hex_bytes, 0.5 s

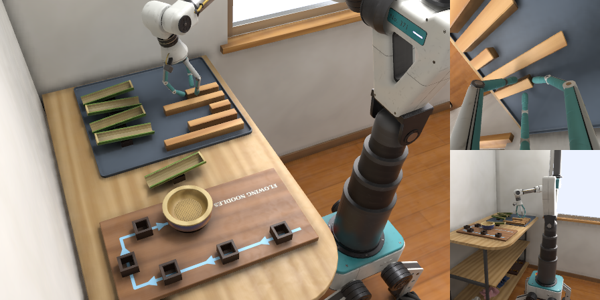R -117 911 1171, 24 97 11, -79 13 60, 39, tips 0 -26 200, 22 13 199, -22 13 200. Base. Camera 1726, 0 71 70, 100 0 0

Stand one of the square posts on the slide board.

80B80883F800800800C72800800800800800800800800800800800800
